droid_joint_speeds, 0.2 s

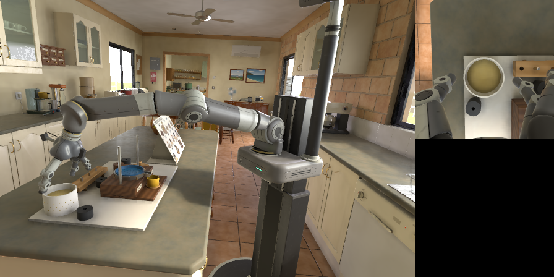R joints -4 71 -43 37 16 73 84, 889 -174 1036, 28 -19 -94, -57 -82 0, 126, tips 0 -75 176, 30 125 157, 0 73 178, -30 124 157. Torso joints 837. Base. Camera 793 796 1426, -46 -85 -24, -89 46 5

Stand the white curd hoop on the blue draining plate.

[-0.01, 0.08, 0.04, 0.08, 0.07, -0.18, 0.05, 0.17, 0.000, 0.000, 0.000, 0.000, 0.000, 0.000, 0.000, 0.000, 0.000, 0.000, 0.000, 0.000, 0.000, 0.000, 0.000, 0.00]
